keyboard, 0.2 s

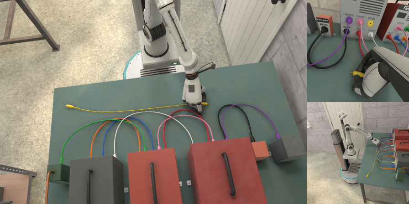R 199 1223 503, 41 91 -10, -25 0 -97, 3, tips 25 49 154, 26 81 156, 9 64 90, -14 60 80, -31 60 72. Base. Camera 2021, -7 92 40, 100 7 0

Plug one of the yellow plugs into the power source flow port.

> x3 thumb 1 2 -1 index 0 -2 -1 ring 0 2 -1
